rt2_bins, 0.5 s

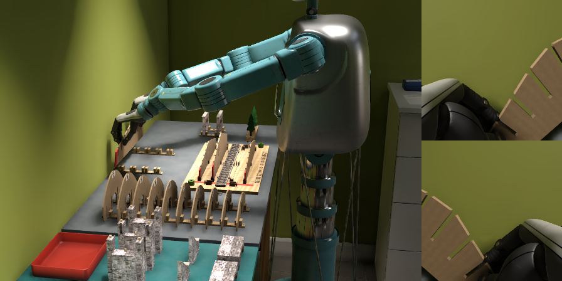R 692 -94 112, 24 0 -97, 97 2 24, 0, tips 15 39 124, 24 53 126, 6 54 125. L 688 109 104, 24 1 -97, -97 -3 -24, 0, tips 15 -39 124, 24 -54 125, 6 -54 125. Base. Camera -46 2170 817, 19 -93 -31, -98 -20 0

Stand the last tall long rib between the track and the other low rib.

0 47 114 156 129 135 114 255 128 128 128 128 128 128 128 128 128 58 115 157 129 135 113 255 128 128 128 128 128 128 128 128 128 128 128 128
